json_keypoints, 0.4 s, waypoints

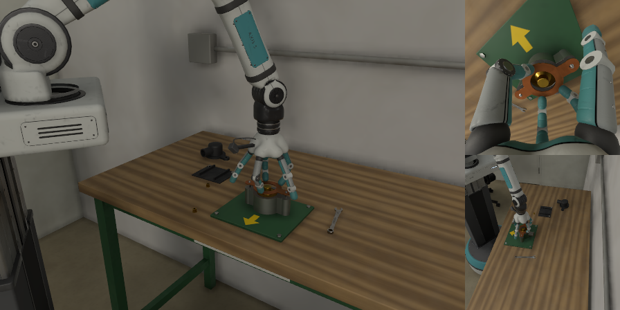R 563 39 86, 1 0 -100, 80 60 1, 62, tips 0 -36 147, 93 -31 144, 24 33 147, -24 32 147, -93 -31 144. Base. Camera 159 -820 546, 31 88 -37, 94 -34 -1
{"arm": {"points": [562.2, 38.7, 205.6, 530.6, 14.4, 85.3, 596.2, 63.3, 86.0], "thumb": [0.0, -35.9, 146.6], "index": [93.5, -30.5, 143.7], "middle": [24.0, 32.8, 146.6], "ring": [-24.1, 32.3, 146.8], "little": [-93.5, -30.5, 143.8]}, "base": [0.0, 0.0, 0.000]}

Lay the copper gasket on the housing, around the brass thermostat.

{"arm": {"points": [562.3, 38.8, 192.4, 536.8, 18.9, 72.1, 590.5, 58.9, 72.7], "thumb": [0.0, -25.2, 142.9], "index": [93.4, -30.5, 143.8], "middle": [17.6, 24.0, 143.7], "ring": [-17.1, 23.7, 143.9], "little": [-93.4, -30.5, 143.8]}}
